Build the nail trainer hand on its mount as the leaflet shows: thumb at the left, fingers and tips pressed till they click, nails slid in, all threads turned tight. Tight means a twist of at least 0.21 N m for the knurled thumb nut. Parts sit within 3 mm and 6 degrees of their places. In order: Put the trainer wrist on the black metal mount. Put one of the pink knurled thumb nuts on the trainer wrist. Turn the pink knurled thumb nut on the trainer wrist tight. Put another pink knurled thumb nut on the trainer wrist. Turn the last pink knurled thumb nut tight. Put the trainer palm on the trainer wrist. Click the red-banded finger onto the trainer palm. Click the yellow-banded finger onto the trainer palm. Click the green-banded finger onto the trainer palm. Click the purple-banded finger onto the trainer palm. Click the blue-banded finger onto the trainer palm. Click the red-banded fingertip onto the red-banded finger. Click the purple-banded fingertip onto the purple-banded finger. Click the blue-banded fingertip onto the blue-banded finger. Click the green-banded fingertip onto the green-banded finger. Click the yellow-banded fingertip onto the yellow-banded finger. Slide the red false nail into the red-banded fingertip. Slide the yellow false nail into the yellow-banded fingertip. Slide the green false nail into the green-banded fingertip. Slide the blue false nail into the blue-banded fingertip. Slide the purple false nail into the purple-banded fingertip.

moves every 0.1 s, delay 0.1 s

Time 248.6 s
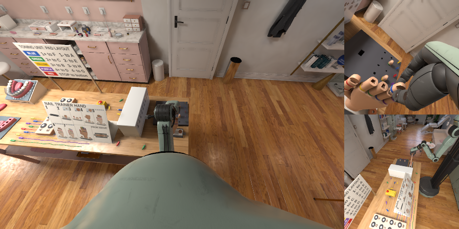C554 R502657361517598503513494599001t519542648i521572650m508554576r486551568e498661267 E494555

R500504500
R500505500
R500504500
R500503500
R500503500
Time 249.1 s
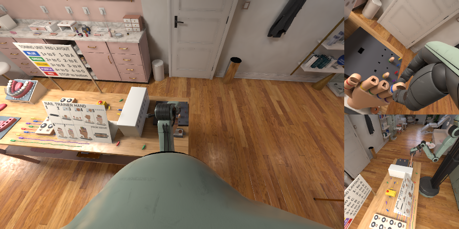C554 R503659361516599501516496599001t519542648i521572650m508554576r486551568e499661267 E494555

R500503500499500500500
hold
hold
R500504500500500500500
R500507499501500499500
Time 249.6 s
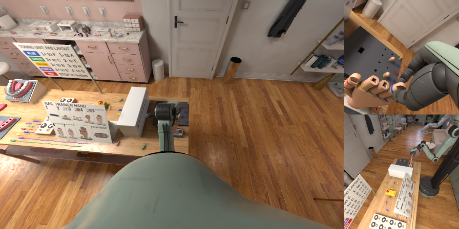C554 R503659361516599501517496599001t519542648i521572650m508554576r486551568e499661267 E494555

R499507499t507533485r500501500
R499508499501501500500
R500509500
R500510500500501500500
R500509500
